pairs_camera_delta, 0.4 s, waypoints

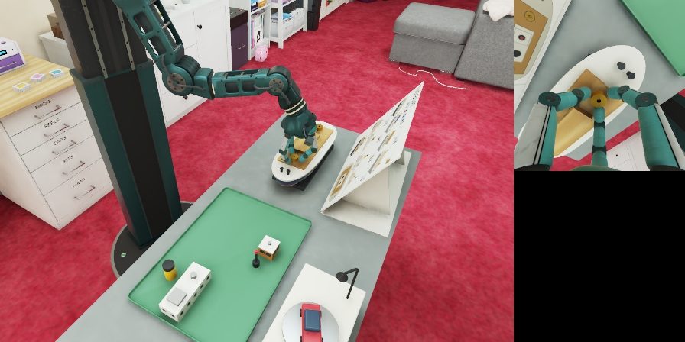R 113 -46 1025, -4 75 66, -95 -24 21, 30, tips 0 -24 152, 20 12 153, -20 12 153. Base. Camera 1516, 1 -75 -66

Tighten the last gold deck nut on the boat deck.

position x=+0 y=+0 z=+0 rotation rx=+0.1 ry=+0.0 rz=+0.1 grip=-11 thumb thumb_x=+0 thumb_y=+5 thumb_z=+0 index index_x=-5 index_y=-3 index_z=+0 middle middle_x=+5 middle_y=-3 middle_z=+0 | base forward=+0 left=+0 turn_left=+0.0
